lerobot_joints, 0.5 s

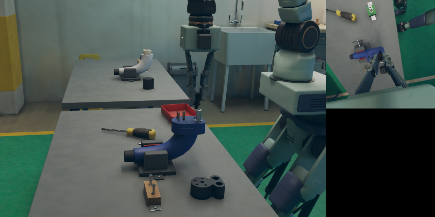R joints -22 18 9 109 -3 53 -59, 418 217 208, 0 0 -100, -100 -2 0, 15. Torso joints 344. Base. Camera 662 1175 476, -15 -94 -30, -99 15 2
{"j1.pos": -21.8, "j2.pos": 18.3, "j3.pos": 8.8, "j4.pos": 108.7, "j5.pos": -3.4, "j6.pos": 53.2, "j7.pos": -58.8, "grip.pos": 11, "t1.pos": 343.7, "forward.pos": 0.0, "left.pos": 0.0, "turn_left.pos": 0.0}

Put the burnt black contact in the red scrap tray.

{"j1.pos": -13.3, "j2.pos": 9.7, "j3.pos": 4.6, "j4.pos": 115.5, "j5.pos": -0.6, "j6.pos": 54.9, "j7.pos": -63.6, "grip.pos": 0, "t1.pos": 343.7, "forward.pos": 0.2, "left.pos": 0.0, "turn_left.pos": 0.0}
